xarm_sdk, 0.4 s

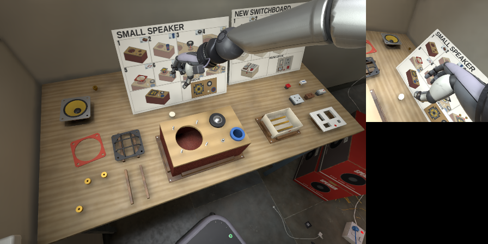R 619 -121 203, -1 26 -97, 100 5 0, 25, tips 12 13 104, 12 65 105, 5 36 62, -9 34 55. Base. Camera 308 150 630, 36 -38 -85, -60 -79 9
arm.set_servo_cartesian([618.8, -121.0, 203.3, 179.8, -15.1, 93.1])
arm.set_gripper_position(263)
arm.move_thumb(12.1, 13.2, 104.5)
arm.move_index(12.2, 65.2, 104.9)
arm.move_middle(5.2, 36.4, 62.1)
arm.move_ring(-8.6, 34.1, 55.1)
base.move(0.0, 0.0, 0.0)

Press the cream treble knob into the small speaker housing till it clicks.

arm.set_servo_cartesian([620.2, -120.6, 109.8, 179.9, -15.1, 93.1])
arm.set_gripper_position(269)
arm.move_thumb(12.3, 13.4, 104.5)
arm.move_index(12.2, 65.3, 104.9)
arm.move_middle(5.2, 36.8, 62.9)
arm.move_ring(-8.7, 34.1, 54.8)
base.move(-0.2, 0.0, 0.0)
